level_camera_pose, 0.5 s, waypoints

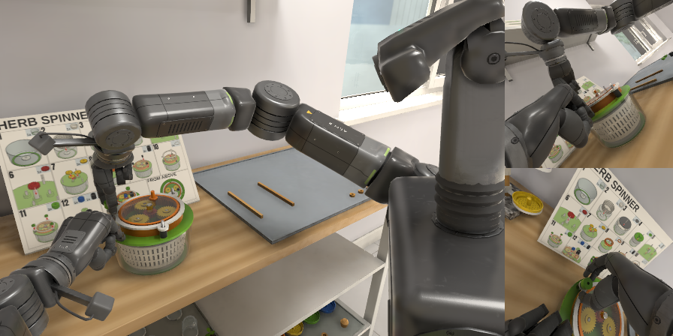R -280 337 578, 0 100 0, -52 0 85, 29, tips 15 24 124, 24 68 125, 5 69 125, -10 42 57, -22 41 52. L -240 372 503, 12 64 76, -10 77 -63, 0, tips 21 -44 80, 17 -51 125, 6 -44 74, -10 -40 66, -22 -39 60. Base. Camera 467, 1 40 92, 100 -2 0
R430584395500600500448500585029t500500500i500500500m500500500r500500500l500500500 L440593376512564576490577437000t500500500i500500500m500500500r500500500l500500500 B500500500

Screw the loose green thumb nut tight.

R430584394501600500400501500032t500499500i500502500m500502500r500497507l501498507 L440594376512564576489576436000i499500500r500499500l500500501 B500500501
